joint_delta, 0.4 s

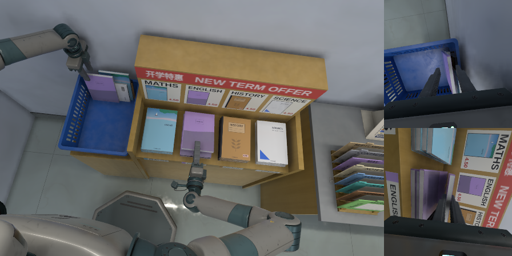R joints 32 54 -102 115 122 73 27, 504 -258 210, 96 12 -24, 24 2 97, 12. L joints 78 35 -102 66 88 -67 -51, 721 320 233, 2 0 -100, 99 11 2, 46. Torso joints 870. Base. Camera 194 -207 1248, 35 -1 -94, 21 -97 9

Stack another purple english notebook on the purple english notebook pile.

R508505501512537487479546 L464495484495483546510500
